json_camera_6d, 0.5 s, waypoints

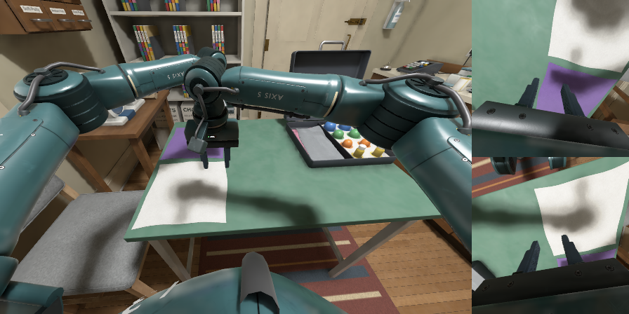R -51 15 421, -1 70 71, -100 4 -4, 44. L -62 -97 558, 0 69 72, -100 5 -5, 44. Base. Head 6 40. Camera 418, 0 -76 -65
{"right": {"position": [-0.051, 0.015, 0.421], "rotation": [0.056, 0.713, -0.698, -0.998, 0.035, -0.045], "gripper": 0.044}, "left": {"position": [-0.062, -0.097, 0.558], "rotation": [0.067, 0.719, -0.692, -0.998, 0.049, -0.045], "gripper": 0.044}, "base": [0.000, 0.000, 0.000], "head": [0.098, 0.701]}

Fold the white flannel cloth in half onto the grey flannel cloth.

{"right": {"position": [-0.051, 0.015, 0.421], "rotation": [0.057, 0.710, -0.702, -0.998, 0.034, -0.046], "gripper": 0.044}, "left": {"position": [-0.061, -0.097, 0.558], "rotation": [0.067, 0.719, -0.692, -0.998, 0.049, -0.046], "gripper": 0.044}, "base": [-0.020, 0.032, 0.000], "head": [0.098, 0.702]}
